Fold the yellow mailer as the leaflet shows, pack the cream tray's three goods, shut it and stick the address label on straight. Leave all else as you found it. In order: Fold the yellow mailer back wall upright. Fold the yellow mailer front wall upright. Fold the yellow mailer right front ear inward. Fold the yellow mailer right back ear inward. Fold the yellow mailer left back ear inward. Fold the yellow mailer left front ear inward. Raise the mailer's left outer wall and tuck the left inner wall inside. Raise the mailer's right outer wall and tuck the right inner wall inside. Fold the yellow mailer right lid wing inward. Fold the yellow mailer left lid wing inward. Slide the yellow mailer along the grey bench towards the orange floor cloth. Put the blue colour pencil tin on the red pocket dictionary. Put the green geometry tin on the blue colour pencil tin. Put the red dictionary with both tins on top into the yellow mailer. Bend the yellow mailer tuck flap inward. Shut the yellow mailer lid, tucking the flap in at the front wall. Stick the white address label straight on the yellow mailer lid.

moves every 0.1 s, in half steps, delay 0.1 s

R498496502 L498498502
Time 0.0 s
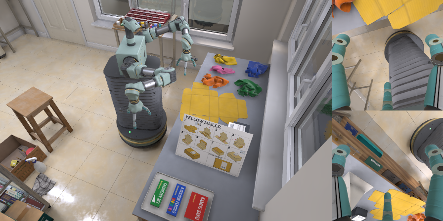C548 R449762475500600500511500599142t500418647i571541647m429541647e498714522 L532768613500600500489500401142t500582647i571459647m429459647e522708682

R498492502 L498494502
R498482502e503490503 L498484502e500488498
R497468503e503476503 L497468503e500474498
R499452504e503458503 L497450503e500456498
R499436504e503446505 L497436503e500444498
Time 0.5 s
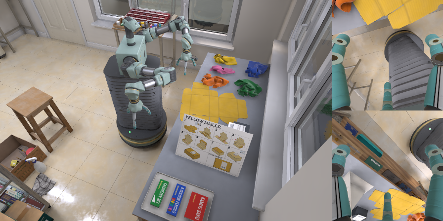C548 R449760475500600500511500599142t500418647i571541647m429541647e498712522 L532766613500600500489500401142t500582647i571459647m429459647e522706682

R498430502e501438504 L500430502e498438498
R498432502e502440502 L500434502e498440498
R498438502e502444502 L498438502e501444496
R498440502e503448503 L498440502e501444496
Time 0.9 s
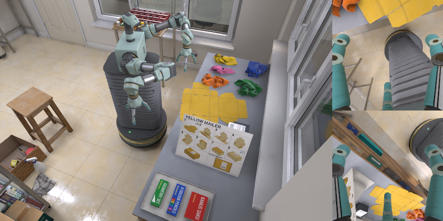C548 R449750475500600500511500599142t500418647i571541647m429541647e498702523 L532756613500600500489500401142t500582647i571459647m429459647e522697682

R500440502e503448503 L498442502e500446498
R500442502e503450503 L497442503e500446498
R497442503e503450503 L497444503e500448498
R497444503e504452501 L497444503e500450498
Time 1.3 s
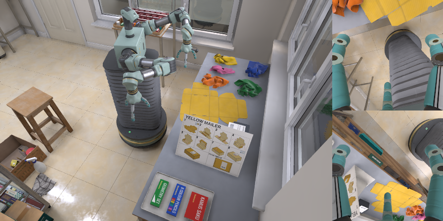C548 R449741475500600500511500599142t500418647i571541647m429541647e498693523 L532748613500600500489500401142t500582647i571459647m429459647e521688682

R497444503e504452501 L498446502e503450497
R498442502e504448501 L500442502e503446497
R498444502e504450501 L500444502e503446497
R498452502e506456499 L498452502e505452497
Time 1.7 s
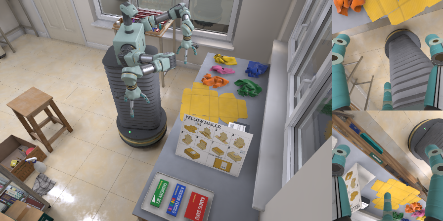C548 R449733475500600500511500599142t500418647i571541647m429541647e498685523 L532739613500600500489500401142t500582647i571459647m429459647e522680682

R497468503 L497468503e504468499
hold
hold
R500494502
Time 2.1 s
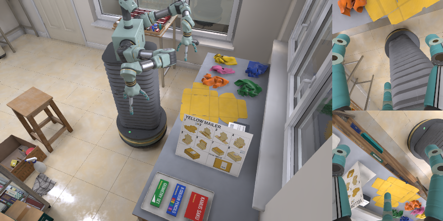C548 R448727475500600500511500599142t500418647i571541647m429541647e498679522 L532733613500600500489500401142t500582647i571459647m429459647e522673682

hold
hold
hold
hold
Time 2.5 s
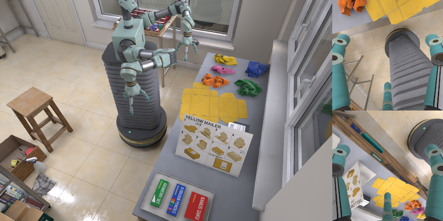C548 R449727475500600500511500599142t500418647i571541647m429541647e498679522 L532733613500600500489500401142t500582647i571459647m429459647e522673683

B503496495
B510487483
B520474466
R502504490 B528462451
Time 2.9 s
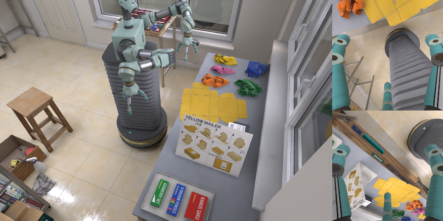C548 R445726473500600499514501599142t500418647i571541647m429541647e498679519 L533733608500600499486499401142t500582647i571459647m429459647e524673678

B532454443
B533453441
B531457446
B525466456
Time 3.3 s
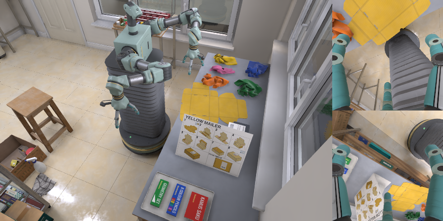C548 R433728447499600501529499596142t500418647i571541647m429541647e491679489 L541734566499600501471501404142t500582647i571459647m429459647e541673643

B515478472
hold
hold
hold
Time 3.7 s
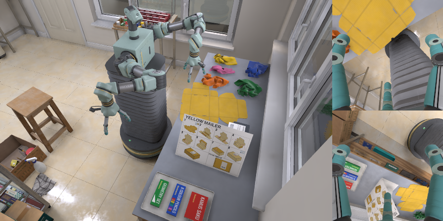C548 R424728440500600500536500593142t500418647i571541647m429541647e484678473 L540733551500600501464501407142t500582647i571459647m429459647e548673623

hold
hold
hold
hold
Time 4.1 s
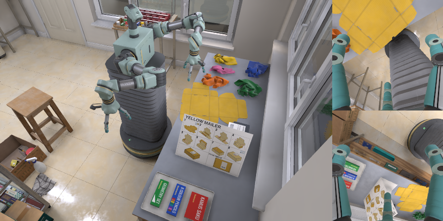C548 R424727441500600500536500593142t500418647i571541647m429541647e484679474 L540733553500600500464500407142t500582647i571459647m429459647e548673622

hold
hold
hold
hold
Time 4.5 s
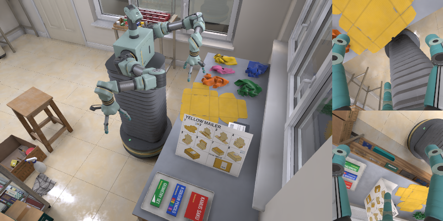C548 R424727441500600500536500593142t500418647i571541647m429541647e484679473 L540733552500600500464500407142t500582647i571459647m429459647e548673622

hold
hold
hold
hold
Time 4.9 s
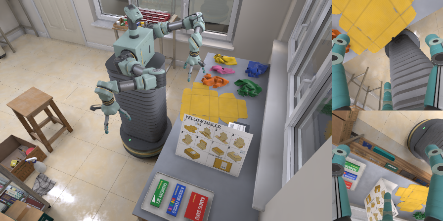C548 R424727440500600500536500593142t500418647i571541647m429541647e484679473 L540733552500600500464500407142t500582647i571459647m429459647e548673622

L498500510497500503500
L495506513496502507500e504504511
L492512519495502513500e506506520
L487518522494502519500e508506530
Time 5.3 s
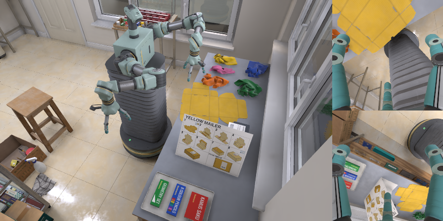C548 R424727441500600500536500593142t500418647i571541647m429541647e484679474 L540734553498600499464498407142t500582647i571459647m429459647e548674623

L481522529491502525500e509508541
L476526534485500530500e513514554
L471528537482498535500e514520567
L467526540478494542500e512520574
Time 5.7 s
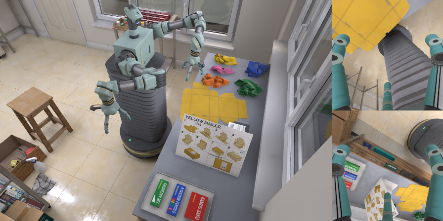C548 R424727440500600500536500593142t500418647i571541647m429541647e484679474 L537738556485599494464489407142t500582647i571459647m429459647e550674629

L463524539473488547500e511524582
L459518538470482551500e508528592
L460512534466474554500e505530599
L465504531463466555500e500532604
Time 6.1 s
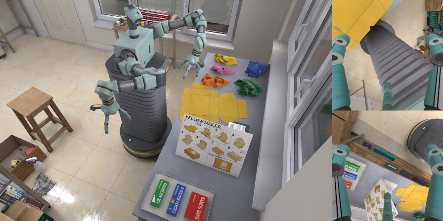C548 R424727441500600500536500593142t500418647i571541647m429541647e484679473 L531741561463590479475468409142t500582647i571459647m429459647e551677642

L472498527463456557500e494534609
L485492523461448557500e488536610
L499490522463438555500e482538611
L518488522466432552500e476538609
